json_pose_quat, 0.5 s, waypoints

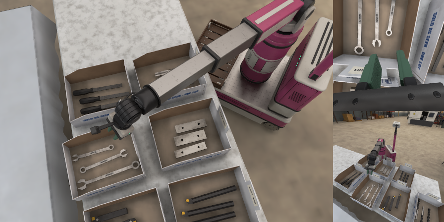R 342 1023 233, 31 28 -91, 89 -42 17, 30. Camera 10 1186 1187, 19 -33 -93, -87 -49 -1
{"arm": {"position": [0.342, 1.023, 0.233], "rotation": [0.034, -0.815, -0.539, -0.211], "gripper": 0.030}}

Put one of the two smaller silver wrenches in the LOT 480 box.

{"arm": {"position": [0.447, 1.020, 0.154], "rotation": [0.073, -0.900, -0.398, -0.159]}}
